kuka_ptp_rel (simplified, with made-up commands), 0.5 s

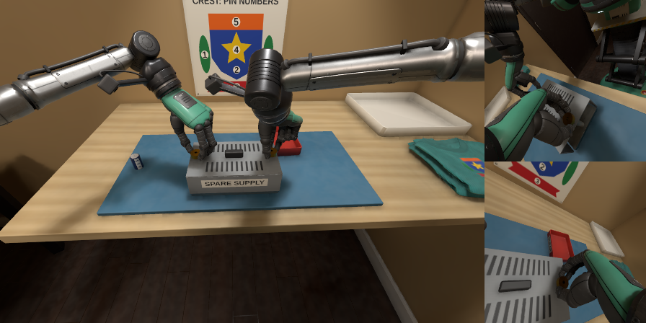R joints 123 30 -111 105 73 -87 105, 533 -94 102, 0 -2 -100, 86 -51 1, 18, tips 16 30 124, 24 62 125, 6 64 125, -9 40 59, -21 39 54. L joints 100 29 -85 66 125 -90 -80, 536 85 101, 1 1 -100, 48 88 1, 19, tips 14 -32 123, 24 -67 125, 7 -65 125, -9 -41 61, -21 -40 55. Torso joints 234. Base. Head -3 33. Camera 149 -4 394, 76 -4 -65, -5 -100 1

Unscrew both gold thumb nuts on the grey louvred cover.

R: PTP_REL {A1 -3.30, A2 16.60, A3 2.18, A4 2.64, A5 10.15, A6 31.68, A7 -65.04}
R: GRIP(3.2)
R: SET_thumb({thumb_x -0.9, thumb_y 0.3, thumb_z 0.1})
R: SET_ring({ring_x -0.7, ring_y 1.2, ring_z -2.1})
R: SET_little({little_x -0.4, little_y 1.0, little_z -1.8})
L: PTP_REL {A1 7.51, A2 16.82, A3 -9.74, A4 30.89, A5 -23.35, A6 32.70, A7 67.70}
L: GRIP(2.8)
L: SET_thumb({thumb_x 1.3, thumb_y -5.6, thumb_z -1.7})
L: SET_index({index_x -0.1, index_y 3.6, index_z -1.1})
L: SET_middle({middle_x -0.8, middle_y 2.8, middle_z -0.5})
L: SET_ring({ring_x -0.3, ring_y -0.3, ring_z -4.1})
L: SET_little({little_x -0.7, little_y -1.5, little_z -3.4})
